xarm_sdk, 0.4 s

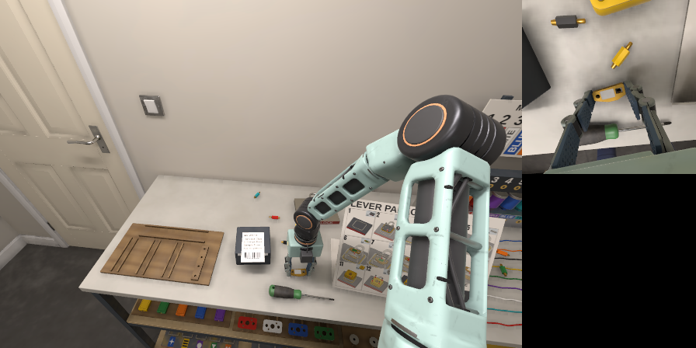R 426 72 23, 0 0 -100, 15 -99 0, 54. Base. Camera 5 146 774, 77 10 -63, 13 -99 0
arm.set_servo_cartesian([426.4, 72.1, 22.6, -179.9, 0.2, 8.6])
arm.set_gripper_position(335)
base.move(0.0, 0.0, 0.0)

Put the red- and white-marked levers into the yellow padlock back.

arm.set_servo_cartesian([462.8, 66.6, 84.7, -179.8, 0.2, 8.6])
arm.set_gripper_position(287)
base.move(0.1, -0.2, 0.0)
